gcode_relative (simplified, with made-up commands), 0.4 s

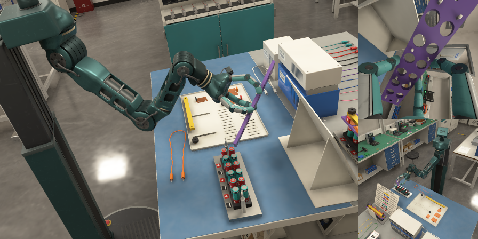R 582 -353 306, 66 -68 -34, -23 -60 76, 63, tips 0 -51 152, 31 18 150, -29 17 151. Base. Camera 202 -1139 880, 15 81 -57, 94 -29 -18

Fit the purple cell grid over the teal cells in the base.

G91 G1 X-32.5 Y-29.4 Z-21.1 A16.4 B-2.0 C-19.0 S48.3
